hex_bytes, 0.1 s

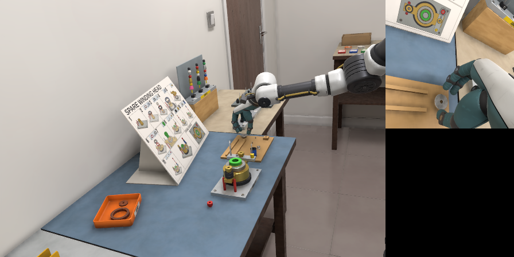R 137 525 1238, -1 100 1, -67 -1 74, 33, tips 15 23 124, 24 71 125, 6 71 125, -10 40 66, -21 39 59. Base. Camera 567, -5 37 93, 99 13 0

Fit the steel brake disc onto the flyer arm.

80A7FB841800800800A81800800800800800800800800800800800800800800800800800800
